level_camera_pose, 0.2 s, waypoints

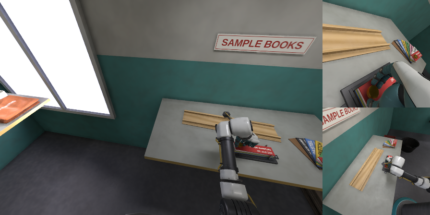R 423 594 399, 0 100 0, 95 0 32, 29, tips 15 25 124, 24 69 125, 6 69 125, -10 40 58, -22 41 52. Base. Camera 662, 0 64 77, 100 0 0
R606648350500600500595500532029t500500500i500500500m500500500r500500500l500500500 B500500500

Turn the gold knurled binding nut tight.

R606649350500600500569500573030r500501504l501498504
